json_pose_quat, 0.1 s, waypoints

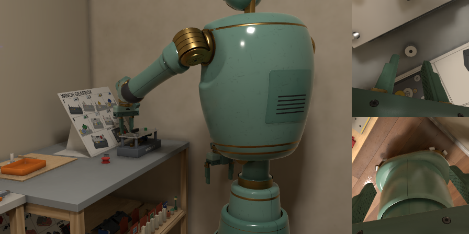R 283 -39 683, 0 0 -100, 0 -100 0, 110. L 586 274 874, 1 0 -100, 0 100 0, 34. Base. Camera -1011 868 1202, 87 -47 -15, -47 -88 0
{"right": {"position": [0.283, -0.039, 0.683], "rotation": [0.000, 1.000, 0.000, 0.000], "gripper": 0.110}, "left": {"position": [0.586, 0.274, 0.874], "rotation": [0.003, 0.002, 1.000, -0.001], "gripper": 0.034}, "base": [0.000, 0.000, 0.000]}

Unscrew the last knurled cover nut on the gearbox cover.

{"left": {"position": [0.586, 0.274, 0.913], "rotation": [-0.001, 0.327, 0.945, -0.001]}}
